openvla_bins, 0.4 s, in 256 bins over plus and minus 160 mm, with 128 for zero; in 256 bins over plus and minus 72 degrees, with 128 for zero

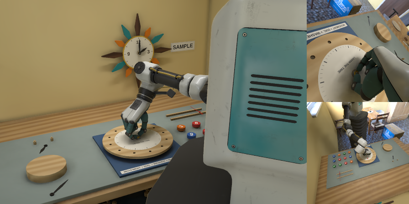R -59 128 1164, 1 93 37, -70 27 -66, 2, tips 17 34 106, 18 57 108, 7 45 63, -10 43 56, -22 42 51. Base. Camera 590, 0 -93 -37

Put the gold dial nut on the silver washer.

129 127 130 129 176 147 0 128 129 127 128 127 128 128 128 128 128 128 128 128 128 128 128 128 128
